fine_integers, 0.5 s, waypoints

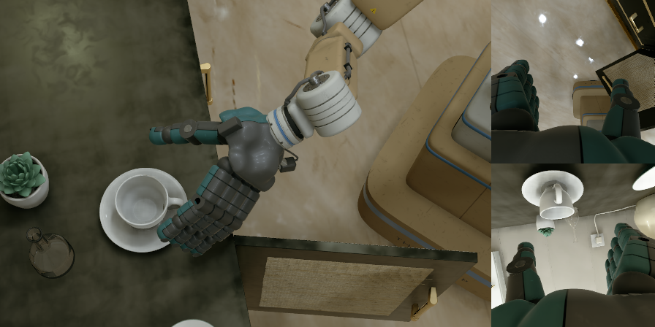R 669 -432 479, 72 -52 -46, 65 74 17, 156, tips 0 -96 180, 43 89 185, 14 89 185, -14 89 185, -43 89 185. L 675 242 325, 0 0 -100, 0 -100 0, 156, tips 0 97 180, 43 -93 183, 14 -93 183, -14 -93 183, -43 -93 183. Camera 960 -128 1653, -30 -19 -93, -56 83 1
66882,-43164,47921,8166,18883,-2733,15640,0,-9636,18037,4273,8909,18460,1424,8909,18459,-1424,8909,18459,-4273,8909,18459,67542,24168,32479,-31396,-9,40,15640,0,9661,18023,4273,-9338,18343,1424,-9338,18343,-1424,-9338,18343,-4273,-9338,18343

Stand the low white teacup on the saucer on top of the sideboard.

66442,-42891,49119,8209,18880,-2760,15634,0,-9631,18008,4273,9359,18363,1424,9359,18363,-1424,9359,18363,-4273,9359,18363,67540,24144,32477,-31390,-1,49,15640,0,9661,18023,4273,-9340,18342,1424,-9340,18342,-1424,-9340,18342,-4273,-9340,18342
